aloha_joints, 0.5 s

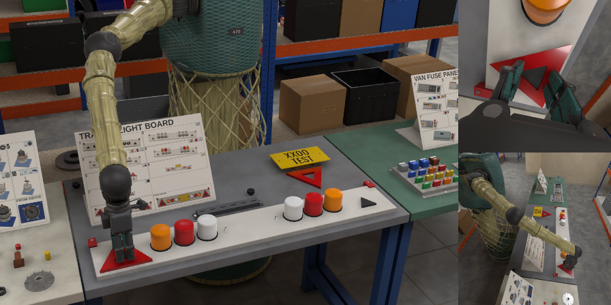R joints 88 43 51 46 -60 -61 -94, 895 -622 50, 0 0 -100, 100 -1 0, 50. Torso joints 813. Base. Camera 2149 -792 1058, -81 32 -49, 36 93 1
[1.532, 0.750, 0.889, 0.799, -1.054, -1.064, -1.641, 0.44, 0.813, 0.000, 0.000, 0.000]

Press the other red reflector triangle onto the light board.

[1.699, 0.843, 0.873, 1.146, -1.200, -1.029, -1.665, 0.40, 0.811, 0.000, 0.000, 0.000]
